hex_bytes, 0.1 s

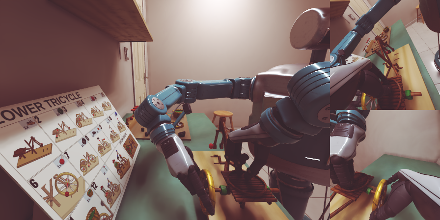R 83 257 291, 58 81 -1, -2 0 -100, 58, tips 15 -1 125, 15 99 126, 6 45 63. L 177 229 307, 0 100 0, 49 0 -87, 0, tips 15 -37 124, 16 -56 126, 6 -44 74. Base. Camera 1121, 0 25 97, 100 1 0

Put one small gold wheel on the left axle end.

8087F98027F28328118E4800800800800800800800800800800800800800800800FEF800800800800800800800800800800800800
